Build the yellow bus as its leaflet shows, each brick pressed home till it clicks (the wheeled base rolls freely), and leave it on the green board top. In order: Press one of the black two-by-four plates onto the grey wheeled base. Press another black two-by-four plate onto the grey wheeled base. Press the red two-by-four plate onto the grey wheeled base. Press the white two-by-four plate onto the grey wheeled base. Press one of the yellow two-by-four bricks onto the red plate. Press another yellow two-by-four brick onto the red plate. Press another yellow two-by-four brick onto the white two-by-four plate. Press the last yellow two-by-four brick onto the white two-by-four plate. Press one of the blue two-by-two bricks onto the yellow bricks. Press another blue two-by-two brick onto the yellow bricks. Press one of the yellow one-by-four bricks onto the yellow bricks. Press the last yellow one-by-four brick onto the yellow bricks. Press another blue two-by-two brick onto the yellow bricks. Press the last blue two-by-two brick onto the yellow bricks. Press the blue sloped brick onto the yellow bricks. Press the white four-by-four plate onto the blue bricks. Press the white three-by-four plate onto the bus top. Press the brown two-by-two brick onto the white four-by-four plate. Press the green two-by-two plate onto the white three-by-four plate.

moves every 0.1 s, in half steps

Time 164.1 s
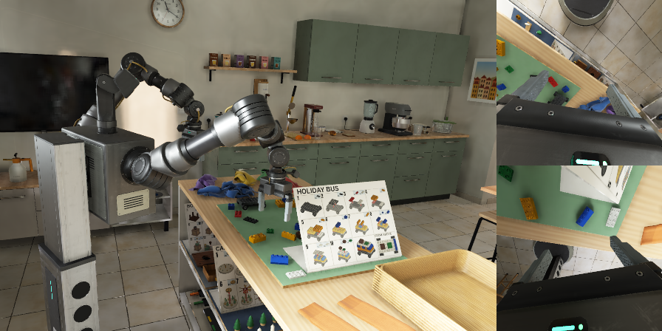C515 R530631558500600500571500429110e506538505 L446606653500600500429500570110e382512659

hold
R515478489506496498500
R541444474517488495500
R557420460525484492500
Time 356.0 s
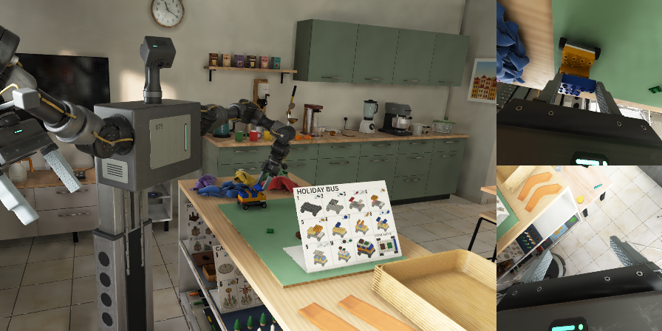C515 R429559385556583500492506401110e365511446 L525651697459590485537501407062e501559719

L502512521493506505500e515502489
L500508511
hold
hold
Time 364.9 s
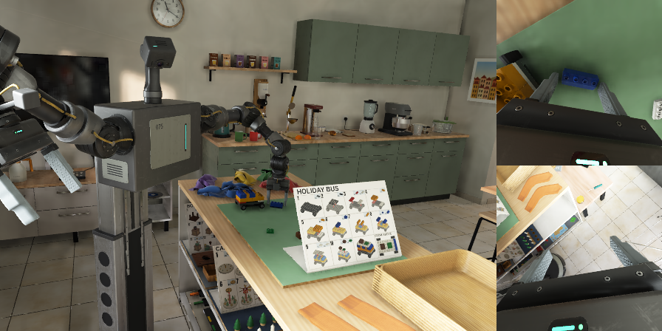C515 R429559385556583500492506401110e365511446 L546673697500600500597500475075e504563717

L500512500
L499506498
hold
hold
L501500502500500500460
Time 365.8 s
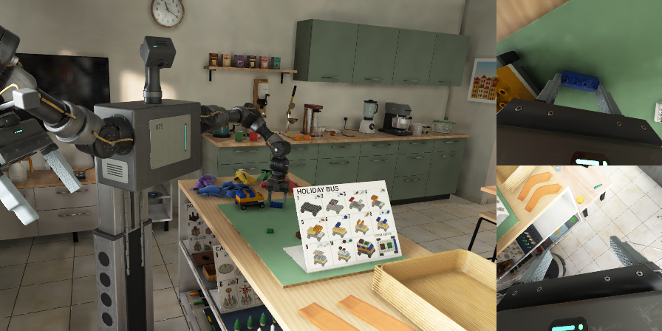C515 R429559385556583500492506401110e365511446 L546675697500600500597500475062e505564717

L500500500500500500490
L500500500501500502490
L500500500
hold
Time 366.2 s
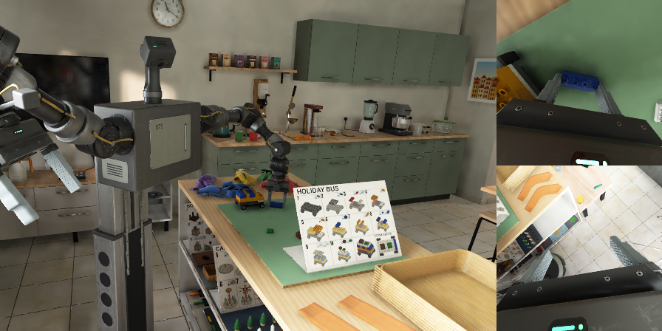C515 R429559385556583500492506401110e365511446 L546675697500600500597500475062e505564717

hold
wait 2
L494472501500484500500
L489444500500468500500
L487428501499458498500
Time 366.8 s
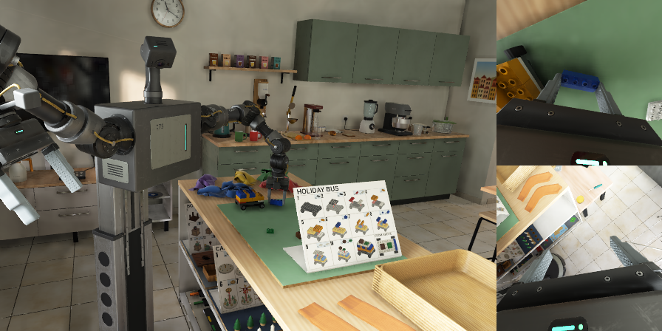C515 R430559385555583500492506401110e365511446 L545669697500600500599500485062e503560718

L486430502500458500500
L486438502500460500500
L487450501498460501500
L487464501498460501500
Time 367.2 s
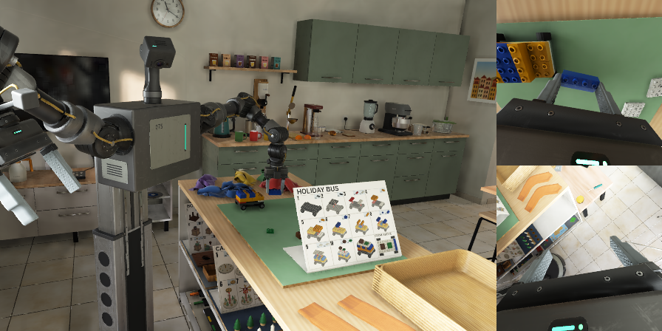C515 R429559385556583500492506401110e365511446 L542657697501600500599499514062e498551720

L486474504499460503500
L484486503501460502500
L484494503500458500500
L485500500500460500500e489496505
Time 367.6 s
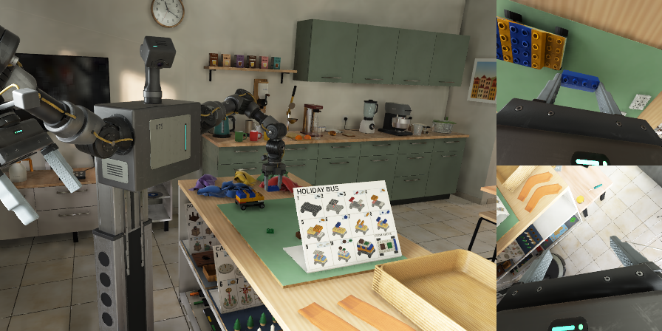C515 R429559385556583500492506401110e365511446 L539653698500600500591500543062e495547721

L485500500500460500500e489498505
L486500502500460500500e489496505
L484500503500460500500
L484500503500460500500
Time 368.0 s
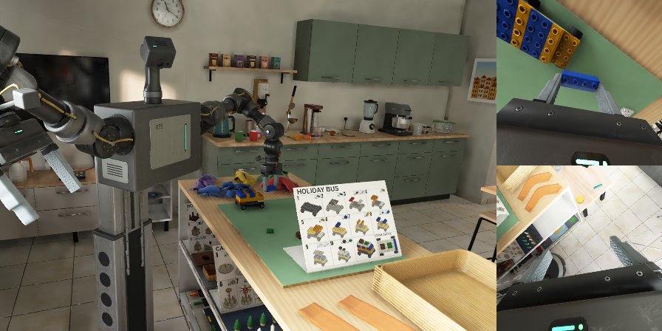C515 R429559385556583500492506401110e365511446 L536653698500600500575500566062e493547721

L484500503500460500500
L485500500500458500500
L485500500500458500500
L486500502500460500500
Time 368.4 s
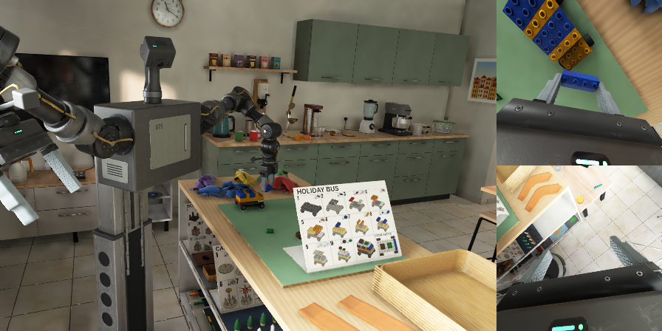C515 R429559385556583500492506401110e365511446 L533653698500600500552500585062e492545722

L484500503498460501500
L484500503498460501500
L486500502500460500500
L486500502500460500500
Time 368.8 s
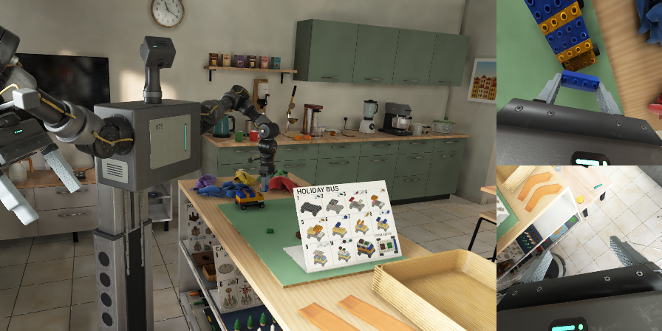C515 R429559385556583500492506401110e365511446 L530653698500600500526500597062e490543722

L483500501500458500500
L483498501500460500500
L484500503500460500500
L484500503500460500500
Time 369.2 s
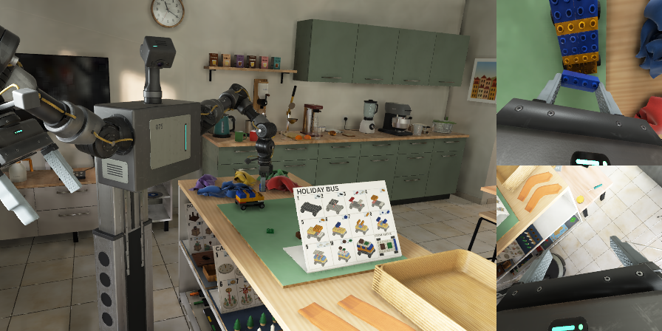C515 R429559385556583500492506401110e365511446 L526653699500600500497500600062e488542723

L484500503500460500500
L487500501500464500500
L489500500500470500500
L492500501500478500500
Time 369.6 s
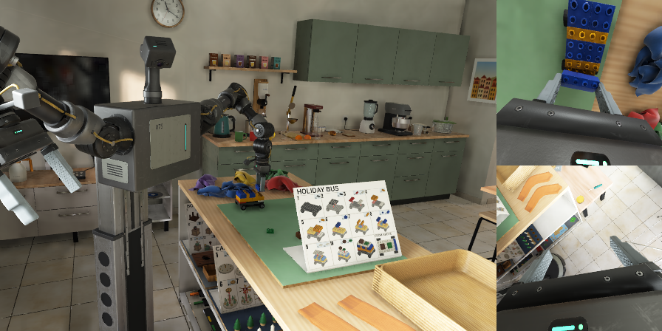C515 R429559385556583500492506401110e365511446 L524653699500600500472500596062e486541723

L494500501500484500500
hold
hold
hold
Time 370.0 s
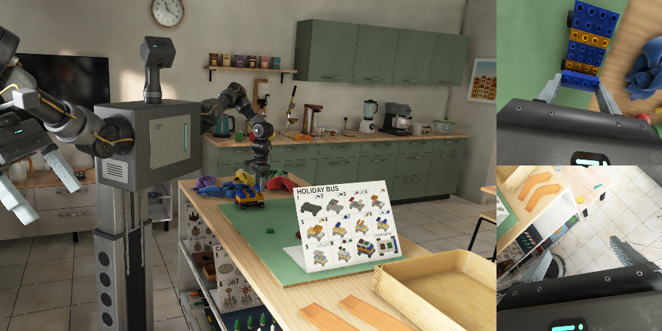C515 R429559385556583500492506401110e365511446 L523653699500600500465500594062e486540723

L500506500
L501512502500498500500
L500520500
L500522500
